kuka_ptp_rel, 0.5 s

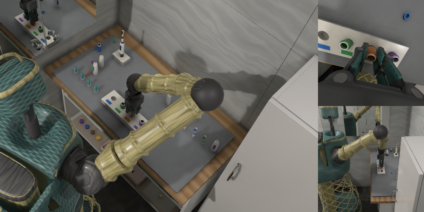R joints 135 31 34 131 106 46 -90, 549 -140 90, 1 0 -100, -28 -96 0, 24. Torso joints 575. Base. Camera -406 -568 1688, 54 17 -82, 47 -88 13

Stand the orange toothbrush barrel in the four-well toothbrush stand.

PTP_REL {A1 -1.44, A2 -0.59, A3 -0.58, A4 -0.17, A5 -1.88, A6 -1.18, A7 0.77}
GRIP(0.0)
